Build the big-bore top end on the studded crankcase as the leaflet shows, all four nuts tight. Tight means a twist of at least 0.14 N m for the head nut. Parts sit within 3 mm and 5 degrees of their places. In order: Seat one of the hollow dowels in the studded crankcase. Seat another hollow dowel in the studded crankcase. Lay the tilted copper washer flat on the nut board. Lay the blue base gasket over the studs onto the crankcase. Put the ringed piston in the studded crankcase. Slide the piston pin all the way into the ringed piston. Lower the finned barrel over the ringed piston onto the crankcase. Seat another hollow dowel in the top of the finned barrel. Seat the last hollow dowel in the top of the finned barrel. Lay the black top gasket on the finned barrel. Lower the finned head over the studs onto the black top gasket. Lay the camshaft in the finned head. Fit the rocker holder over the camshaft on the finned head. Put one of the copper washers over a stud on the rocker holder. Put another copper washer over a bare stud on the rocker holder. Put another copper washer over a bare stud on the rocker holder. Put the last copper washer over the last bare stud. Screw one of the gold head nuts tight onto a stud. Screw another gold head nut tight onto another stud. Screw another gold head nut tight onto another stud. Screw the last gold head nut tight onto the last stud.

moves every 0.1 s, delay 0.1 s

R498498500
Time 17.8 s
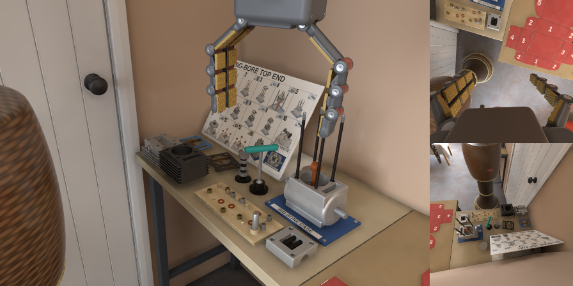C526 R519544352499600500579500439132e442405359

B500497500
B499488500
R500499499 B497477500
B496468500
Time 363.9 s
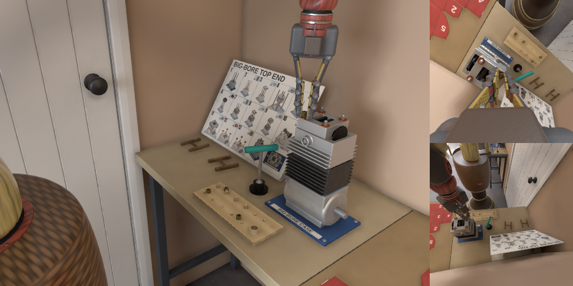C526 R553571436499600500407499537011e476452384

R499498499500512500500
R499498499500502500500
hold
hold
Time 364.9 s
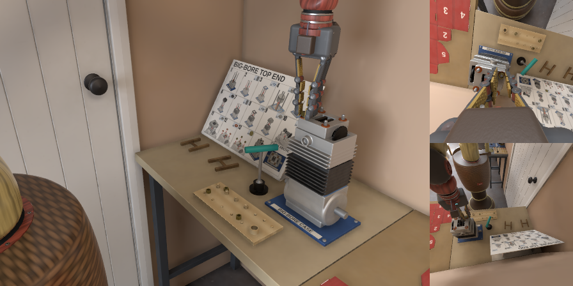C526 R553571436499600500422500563018e476452384

R499498499500443500500
R499498499501442500500
R499498499501442500500
R499498499500442500500
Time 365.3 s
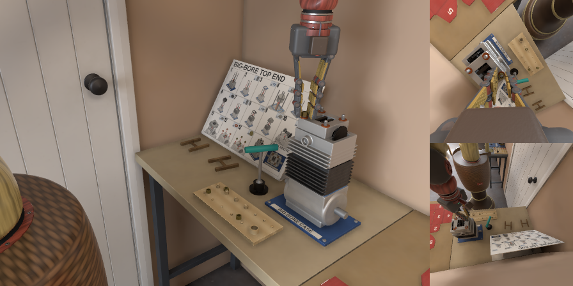C526 R553571436499600500401499489018e476452384

R499498499500442500500
R499499500500443500500
R499498500500443500500
R498498500500442500500
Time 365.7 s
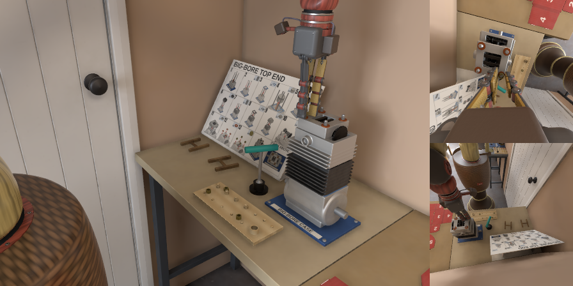C526 R553571436499600500444499417018e477452384

R498498499501442500500
R499498499501442500500
R499498499500442500500
R499499500500442500500
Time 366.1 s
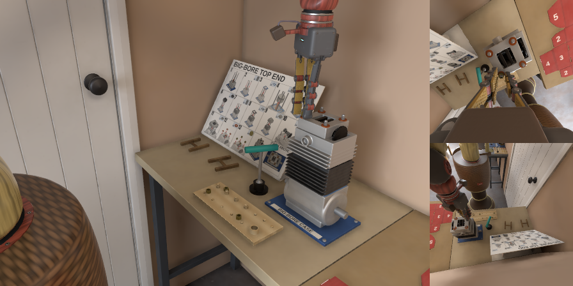C526 R553571436499600500528500404018e476452384

R499499500500443500500
R499498500500443499500
R499498500501442499500
R498498499500442500500
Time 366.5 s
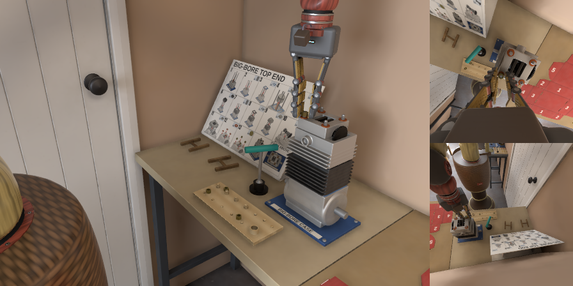C526 R553571436500600500595500470018e476452384

R498498499500442500500
R499498500500442500500
R499498500500443500500
R499499500500443500500
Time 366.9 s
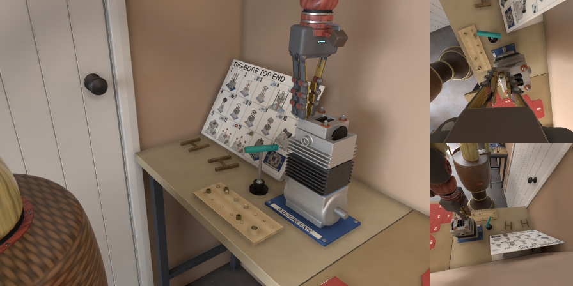C526 R553571436499600500589501545018e476452384

R498499500500442500500
R498498499501446500489
R498498499501467500500
R499498499500488500500
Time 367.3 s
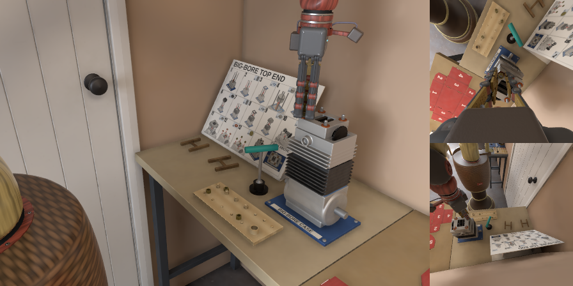C526 R553571436499600500520500598018e476452384

Re505499505
hold
hold
hold
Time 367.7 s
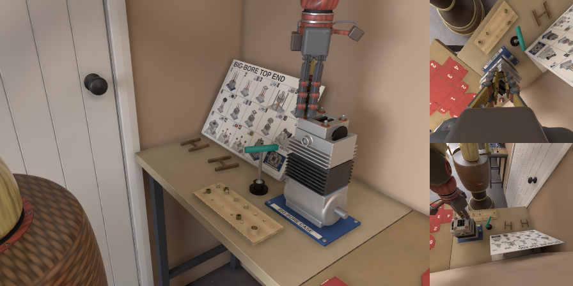C526 R553571436499600500515501599012e477452384

hold
R499498499500504499500
R499498499500525499500
R499498499500546500500
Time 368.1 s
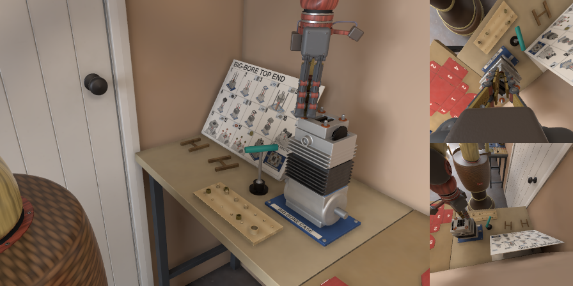C526 R553571436500600500522500597011e476451384

R499498499500555500500
R499498499500557500500
R499498499500558500500
R499498499500558500500
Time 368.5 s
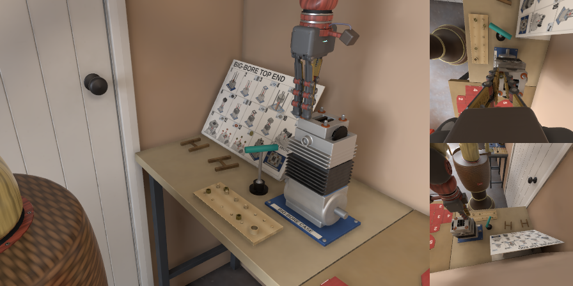C526 R553571436500600500581500559011e476451384

R499498499500558500500
R499498499500558500500
R499498499500557500500
R499498499500557500500
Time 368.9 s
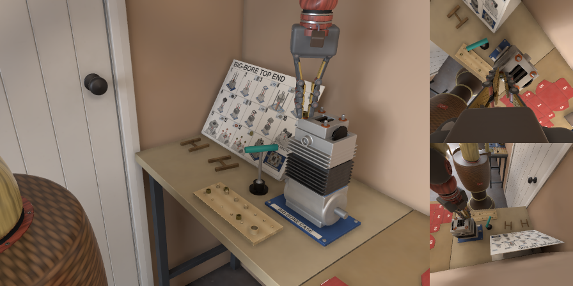C526 R553571436500600500597500475011e476452384

R499498499500558500500
R499498499500558500500
R499498499500558500500
R499498500500558500500
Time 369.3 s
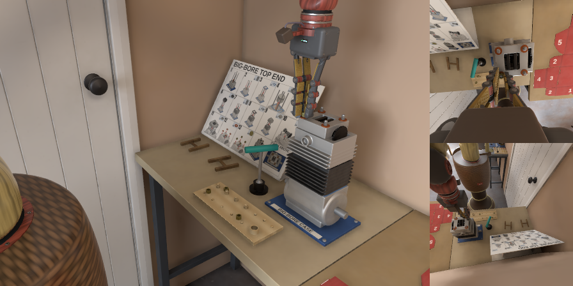C526 R553571436500600500543500410011e476452384

R499498500500558500500
R499498500500557500500
R499498500500557500500
R499498500500558500500
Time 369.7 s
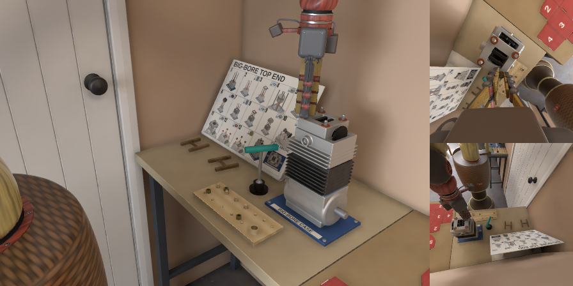C526 R553571436499600500450499414011e477452384

R499498500500558500500
R499498500500558500500
R499498500500558500500
R499498499500558500500
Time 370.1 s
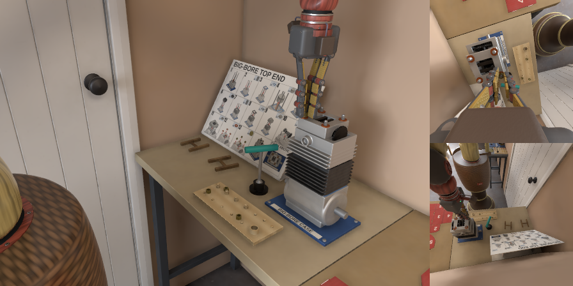C526 R553571436499600500404499473011e477452384

R499498499499557500500
R499498499499553500510
R499498499500534500507
hold
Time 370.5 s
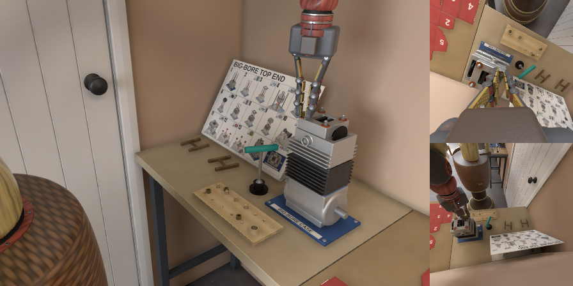C526 R553571436499600500420499559011e477452384

hold
hold
hold
R498499500500496499500
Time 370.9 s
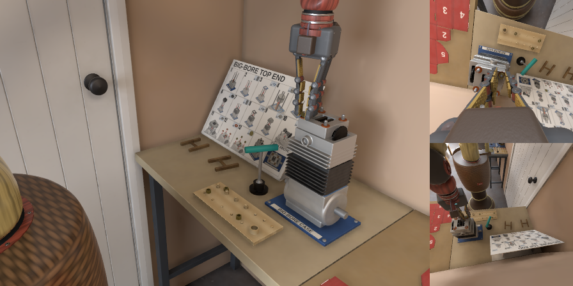C526 R553571436499600500422499563018e477452384

R498499500500476499500
R498498500500454500500
R499498499500444500500
R499498499500443500500
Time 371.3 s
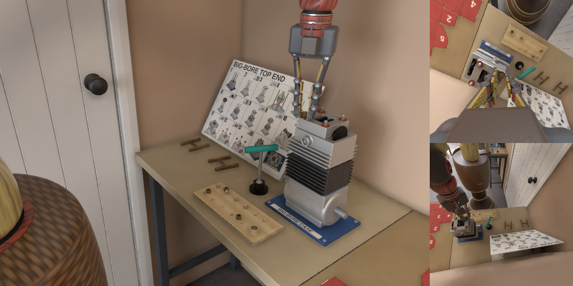C526 R553571436499600500405500532018e476452384

R499498499500443500500
R498498500500442500500
R498499499500442500500
R499498499500442500500
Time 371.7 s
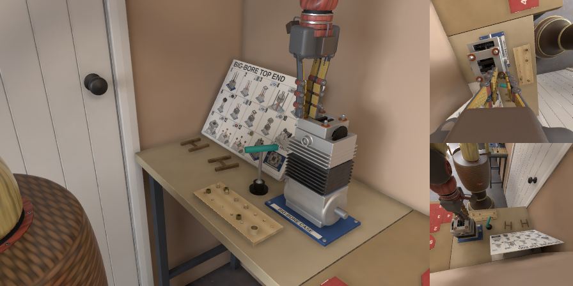C526 R553571436499600500415499448018e476452384

R499498499500442500500
R499498500501443500500
R499499500501443500500
R499498499500442500500
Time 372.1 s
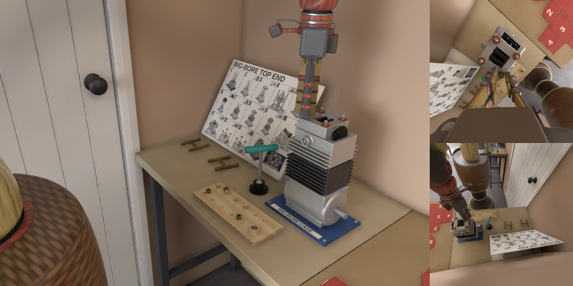C526 R553571436499600500485500401018e476452384

R499498499500442500500
R499498500500442500500
R499499500500442500500
R499498500500442499500
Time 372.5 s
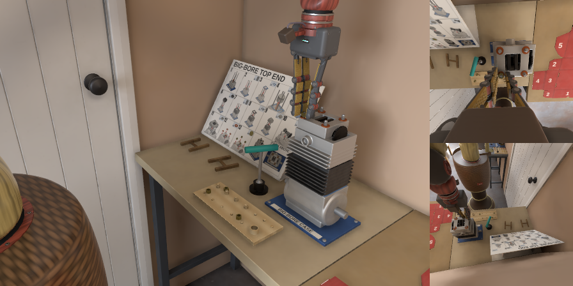C526 R553571436499600500574500433018e477452384

R498498499500443499500
R498498500500443500500
R499498500500442500500
R499498500501442500500
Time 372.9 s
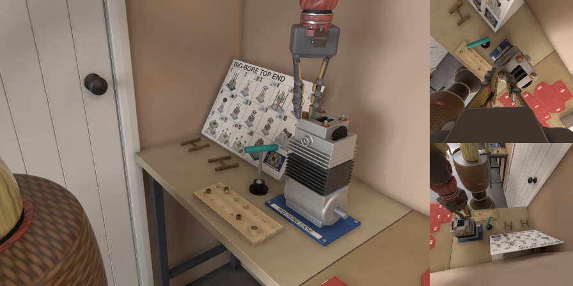C526 R553571436500600499600501502018e476452384

R498498500500442500500
R498498499500442500500
R499498500500443500500
R499499499500447500489
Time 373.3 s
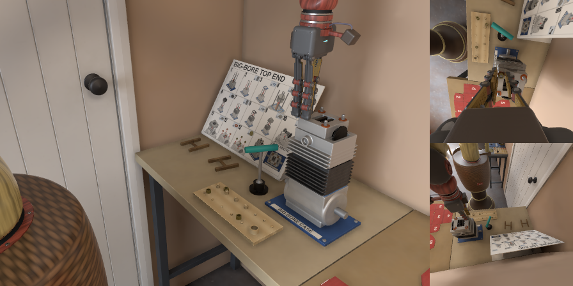C526 R553571436499600500553501585018e476452384

R498499499500466500500
hold
hold
R499498500
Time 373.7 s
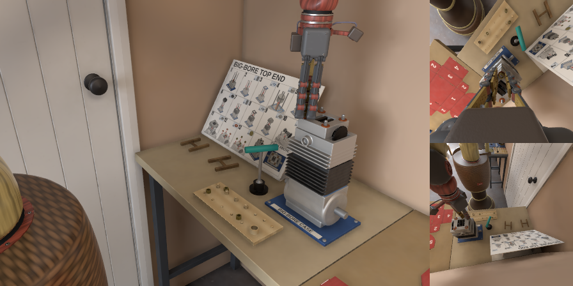C526 R553571436499600499515501599018e476452384

R499498500e505498504
hold
hold
hold
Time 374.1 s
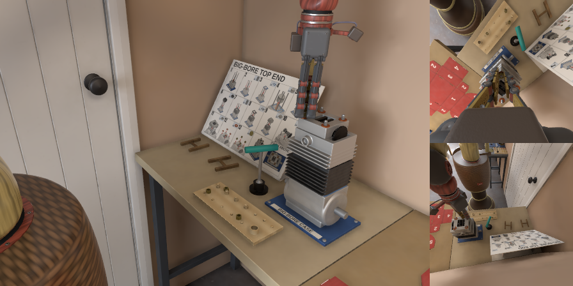C526 R553571436499600499516501599011e476453384

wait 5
R498497499
Re504497503
hold
hold
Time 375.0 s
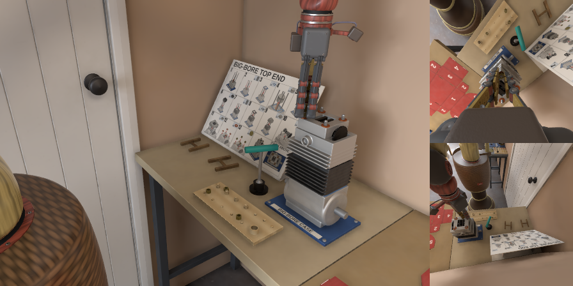C526 R553571436499600499516501599011e476452384

hold
R498497499500524500500
R498497499500548500500
R498497499500557500500
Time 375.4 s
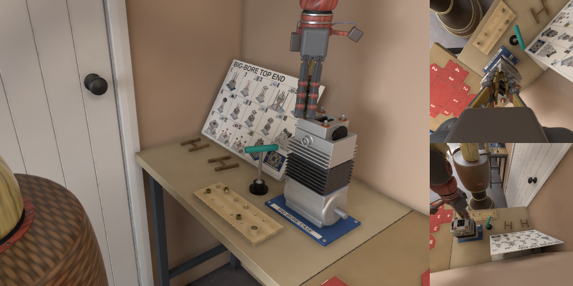C526 R553571436499600500539501592011e476451384

R498497499500558500500
R498497499500558500500
R498497499500558500500
R498497499500559500500
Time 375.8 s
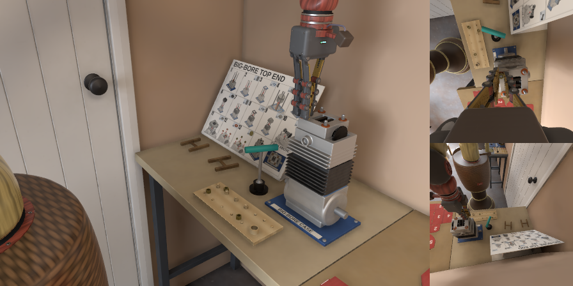C526 R553572436499600500592500540011e476451384

R498497499500559500500
R498497499500558500500
R498497499500558501500
R498497499500558501500
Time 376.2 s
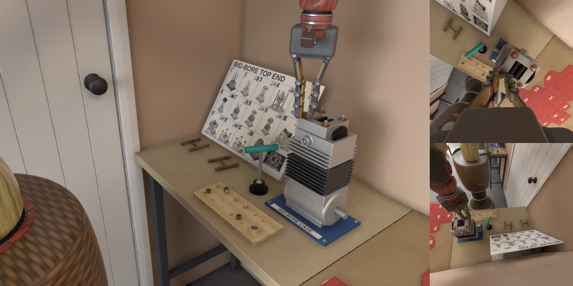C526 R553572436500600500584500446011e476451384

R498497499500558500500
R498497499500558500500
R498497499500557500500
R498497499500557500500
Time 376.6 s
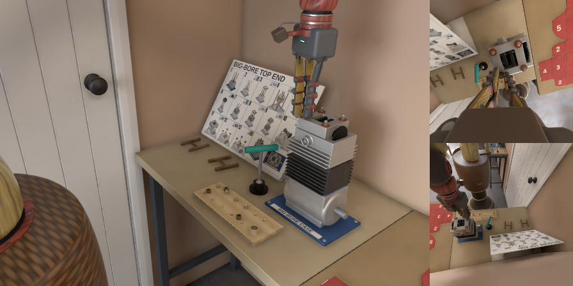C526 R553572436500600500523500403011e476451384

R498497499500558501500
R498497499500558501500
R498497499500558500500
R498497499499558500500
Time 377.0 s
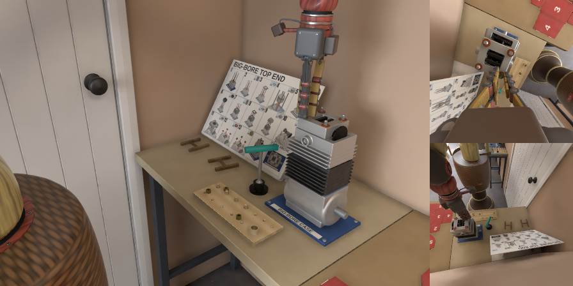C526 R553572436499600500432500427011e476452384

R498497499499558500500
R498497499500557500500
R499497499500557500500
R499497499500558500500
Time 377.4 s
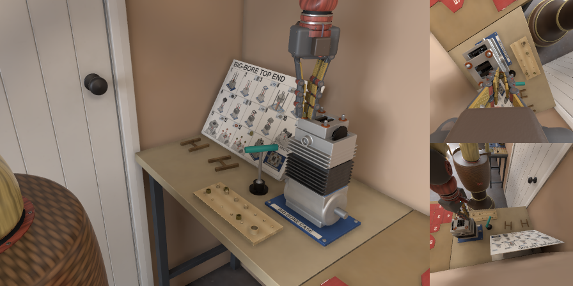C526 R553572436499600500400499494011e476452384

R499497499499554500510
R499497499499534500507
R499497499500512500500
hold
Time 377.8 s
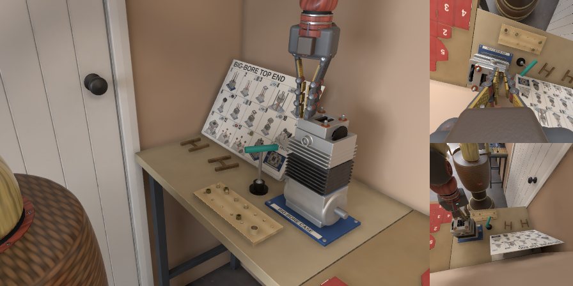C526 R553572436499600500421500562011e476452384

hold
hold
R498499500500496500500
R498499500500476500500
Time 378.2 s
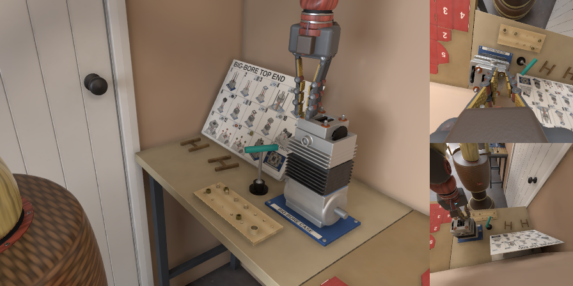C526 R553571436499600500422499562018e476452384

R499498500500454500500
R499498499500444500500
R499498499500442499500
R498498499501442500500
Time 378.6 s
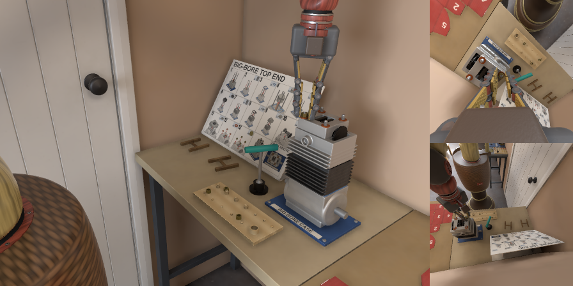C526 R553571436499600499400499500018e476452384

R498498500500442500500
R499499499500443500500
R499499500500443500500
R499498499500442500500
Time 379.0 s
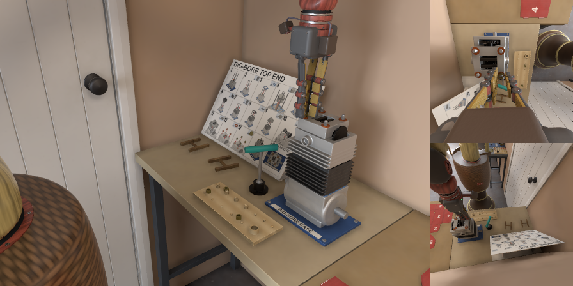C526 R553571436499600500436499423018e476452384

R499498499500442500500
R499498499501442500500
R499498500501442500500
R499498500500443500500
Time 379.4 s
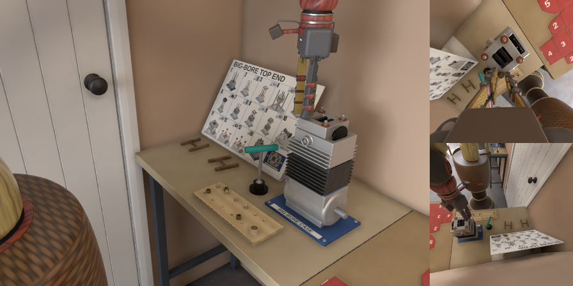C526 R553571436499600500507500400018e476452384

R499498500500443500500
R499498500500442500500
R498498499500442499500
R498499499500442499500
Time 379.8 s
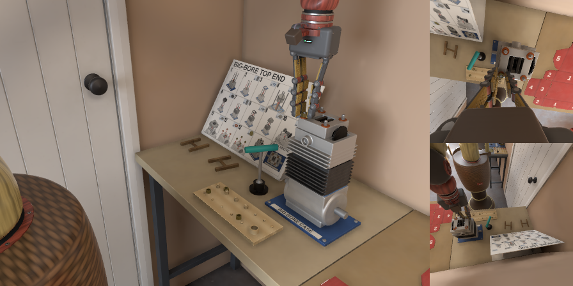C526 R553571436499600500581501441018e476452384

R498498500500442500500
R499498500500442500500
R499498500500443500500
R499498500500443500500
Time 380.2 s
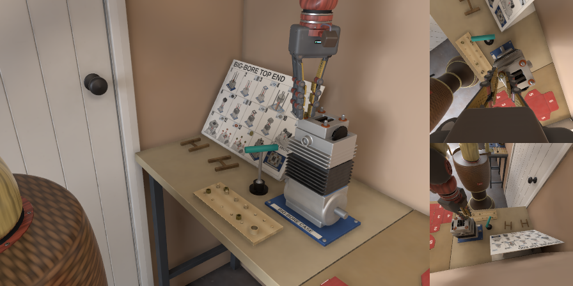C526 R553571436499600500597501524018e476452384

R499498500501442500500
R498498499501442500500
R498498499500446500489
R499498499500467500500
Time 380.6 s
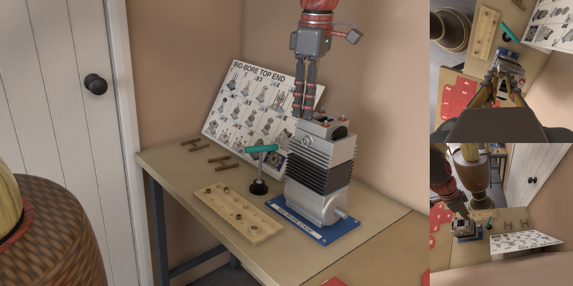C526 R553571436499600500544500590018e476452384

R499498500500488500500
Re504498504
hold
hold
